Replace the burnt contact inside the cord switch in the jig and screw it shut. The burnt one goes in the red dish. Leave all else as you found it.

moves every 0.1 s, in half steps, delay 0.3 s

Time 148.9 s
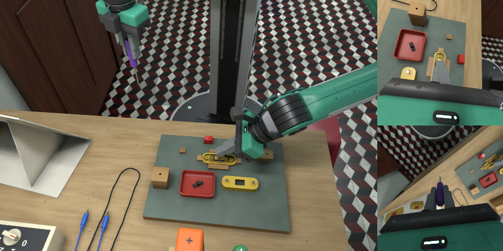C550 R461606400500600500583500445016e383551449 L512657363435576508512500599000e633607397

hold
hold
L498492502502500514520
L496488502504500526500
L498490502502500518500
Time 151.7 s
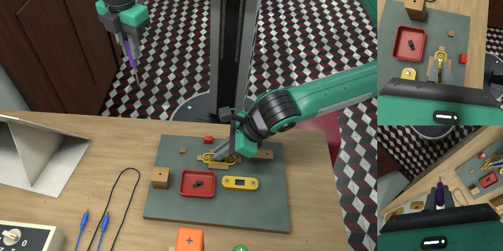C550 R461606400500600500583500445016e383551449 L511658362443582507513500599009e629606394

L502500502500500514500
L502500502500500512500
L502500502502500508500
hold
hold
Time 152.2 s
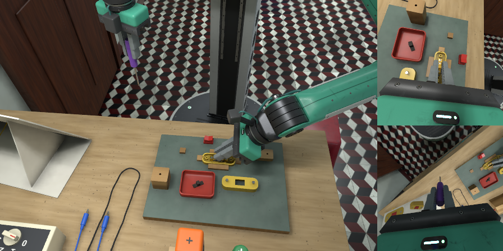C550 R461606400500600500583500445016e383551449 L511659362434575508513500599009e631608397

hold
L502500502500500500510
L502500502500500500508
L500498502
hold
hold
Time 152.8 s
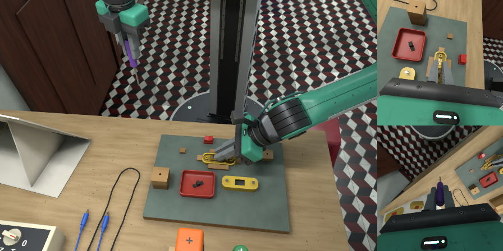C550 R461606400500600500583500445016e383551449 L511659362432573509513500599014e632609398

hold
L500474504
L496454512498500500507
L484460544498500498500
L469480576500500494508
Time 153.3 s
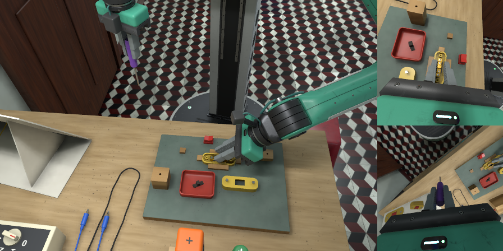C550 R461606400500600500583500445016e383551449 L511659362432573509513500599017e632609398

L469496574
L478506554500498496500
L490506530
L496500512
hold
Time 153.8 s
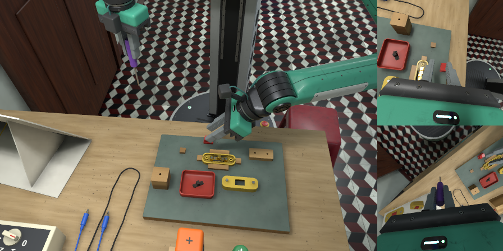C550 R461606400500600500583500445016e383551449 L506652376435575508512500599028e632608397

L500498502
L500500502
L500510502
L500522504498502500500
L500526504
L500524502500500500500
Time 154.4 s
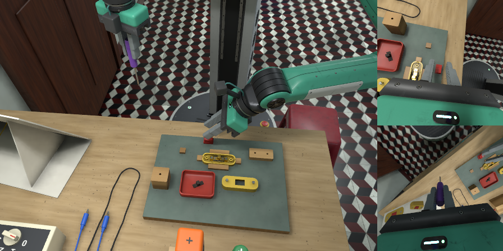C550 R461606400500600500583500445016e383551449 L505653378435576508512500599028e631610398

L500518502
L500512502
L500508502
L502504502500500500472
hold
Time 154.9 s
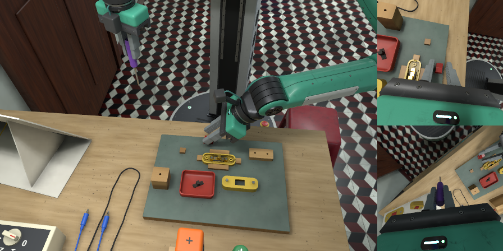C550 R461606400500600500583500445016e383551449 L505660379435576508512500599028e630612399

hold
L500498502
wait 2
L500474500
L504454492
L516462460
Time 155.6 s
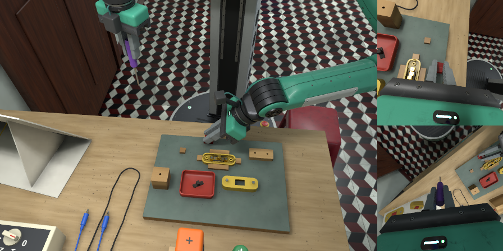C550 R461606400500600500583500445016e383551449 L505661379435576508512500599014e630612399

L529482430
L529492428
L522498446
L512498470
hold
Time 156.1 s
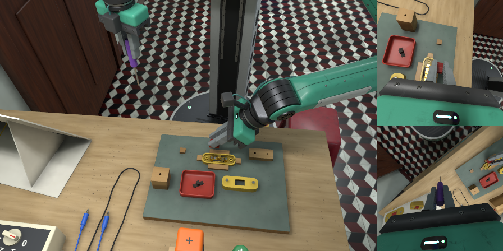C550 R461606400500600500583500445016e383551449 L509654368435576508512500599014e632608397

hold
hold
L496504502510500488500
L492508500520500474500
L490508498524500468500
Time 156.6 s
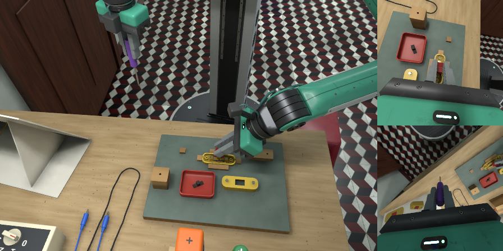C550 R461606400500600500583500445016e383551449 L511654362435576508512500599014e632606396

L494506500522500470500
L498502502512500482500
L502500502
L504500504
L504500506
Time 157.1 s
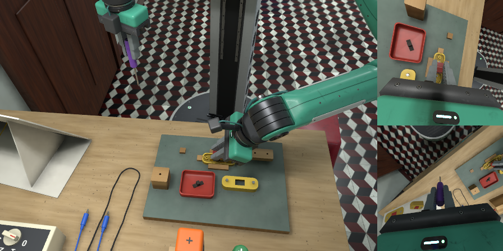C550 R461606400500600500583500445016e383551449 L510656362452585521510481598014e621605388

L504500506
L504500504500500502500
L504500504490500512500
L506500506480500524500
L506500506476500530500
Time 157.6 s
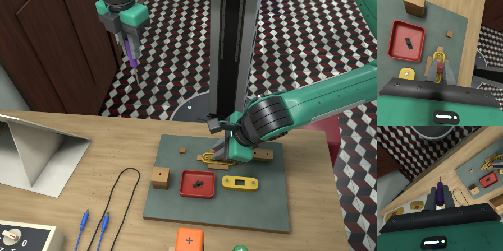C550 R461606400500600500583500445016e383551449 L510656362454586522510480597014e621605388

L506502504478500528500
L502502502486500518500
L500504500
L498506498
hold
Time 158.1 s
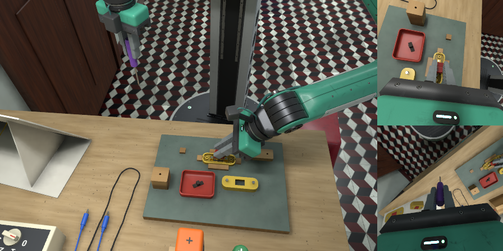C550 R461606400500600500583500445016e383551449 L511656363436576508512499599014e631607396

L498506502
hold
hold
hold
hold
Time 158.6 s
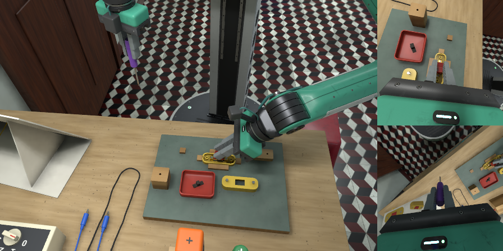C550 R461606400500600500583500445016e383551449 L511656362435575507512501599014e632607397

hold
hold
L500492504
L500482504
L500482502
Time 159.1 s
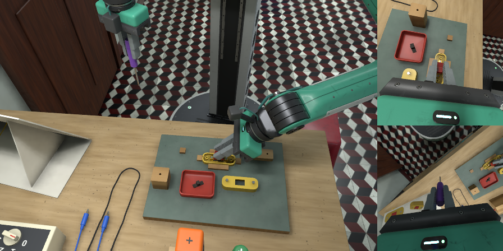C550 R461606400500600500583500445016e383551449 L511656362435575507512501599014e632608397

hold
hold
hold
L496504500510500486500
L494506500520500474500
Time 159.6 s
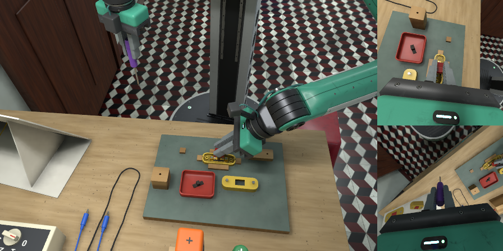C550 R461606400500600500583500445016e383551449 L511654363435576508512500599014e632607396

L492506498524500470500
L494504498522500470500
L498502502514500482500
L502502504
hold
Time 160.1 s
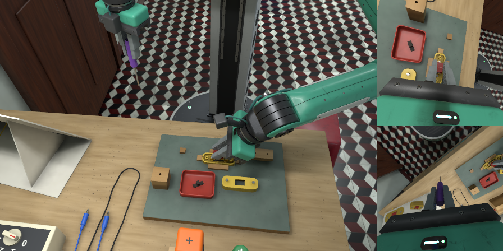C550 R461606400500600500583500445016e383551449 L510656362449584519511484598014e624606391

L504500504
L504498504
L504498506498502502500
L504500506490502512500
L506500504482500524500
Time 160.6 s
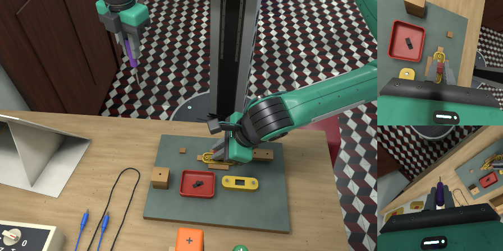C550 R461606400500600500583500445016e383551449 L510656362453586523510480597014e621605388

L506500504476500530500
L506502504476500528500
L502504502486500518500
hold
L498506500
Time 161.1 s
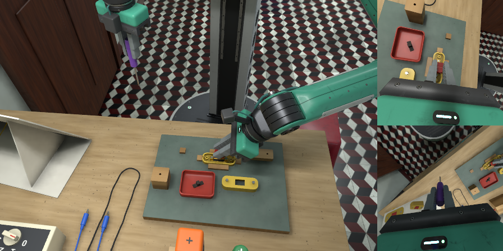C550 R461606400500600500583500445016e383551449 L511656363439578511513496599014e629606394

hold
L498502502
hold
hold
hold
L500490502
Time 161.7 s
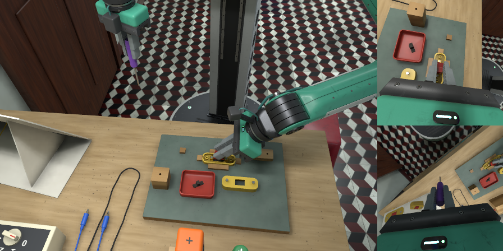C550 R461606400500600500583500445016e383551449 L511657363435575508513500599014e632608397

L500480502
L498480502
hold
hold
hold
L498504498510500486500
